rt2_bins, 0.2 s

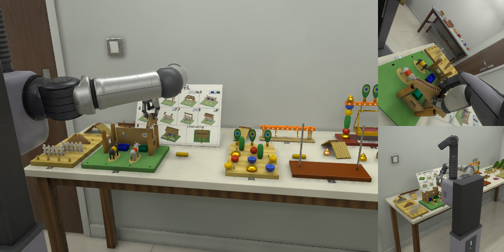R 498 -246 945, 1 0 -100, -1 100 0, 8, tips 13 28 104, 20 49 105, 5 49 106, -8 35 49. Base. Camera -631 -636 1296, 93 20 -32, 20 -98 -3

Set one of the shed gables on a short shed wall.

0 128 128 126 129 126 129 255 128 128 128 128 128 128 128 128 128 128 128 128 128 128 128
